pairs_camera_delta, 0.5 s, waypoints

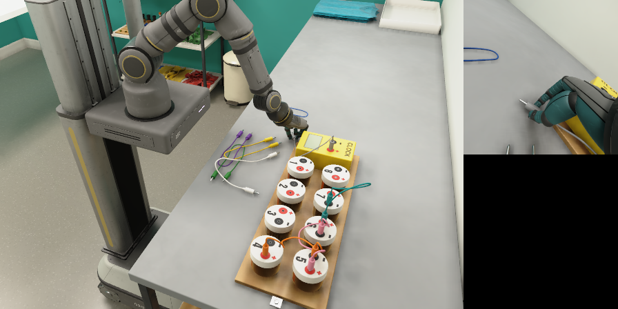R 208 -58 1200, 0 58 82, 100 -1 0, 2, tips 13 27 104, 13 47 105, 6 37 55. Base. Camera 730, -1 -78 -63

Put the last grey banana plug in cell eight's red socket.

position x=+0 y=-11 z=-12 rotation rx=-1.6 ry=-0.2 rz=-0.2 grip=-2 thumb thumb_x=+0 thumb_y=+8 thumb_z=-2 index index_x=+1 index_y=-7 index_z=-2 middle middle_x=+0 middle_y=+0 middle_z=-2 | base forward=+0 left=+0 turn_left=+0.0
